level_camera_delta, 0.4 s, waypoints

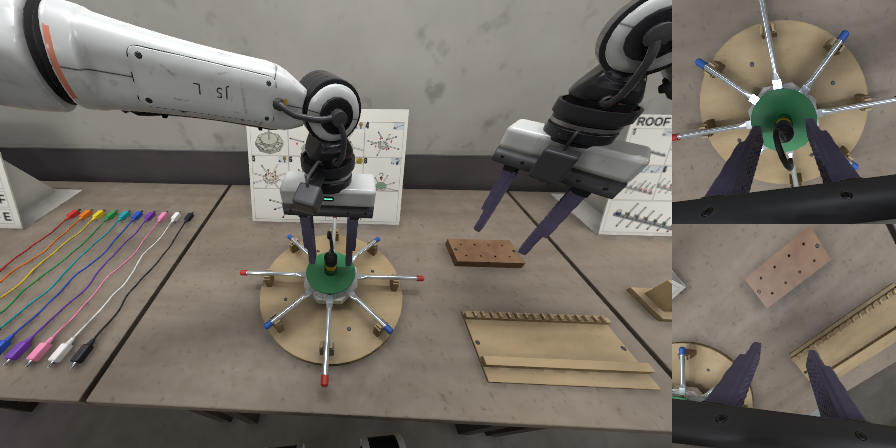R 282 270 264, 0 100 0, 68 0 -73, 60. L -10 333 266, 0 100 0, -100 0 7, 56. Base. Camera 1222, 0 68 73, 100 0 0

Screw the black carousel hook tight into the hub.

R500500500 L500500500500499500460 B500500500
